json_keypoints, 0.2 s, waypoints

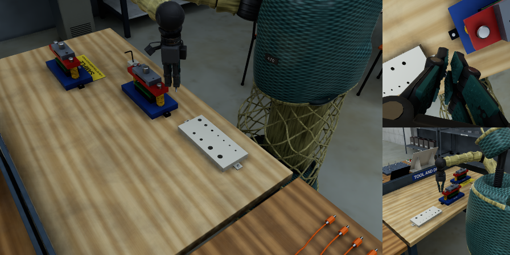R 572 -137 988, 0 1 -100, -73 -68 -1, 8. Base. Camera 1162 624 1632, -50 -56 -67, -75 66 1
{"arm": {"points": [571.8, -137.8, 1107.8, 582.5, -127.3, 988.0, 562.3, -146.3, 987.7]}, "base": [0.0, 0.0, 0.000]}

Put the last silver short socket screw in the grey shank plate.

{"arm": {"points": [579.8, -186.3, 1121.5, 586.7, -179.0, 1001.5, 572.4, -193.0, 1001.5]}}
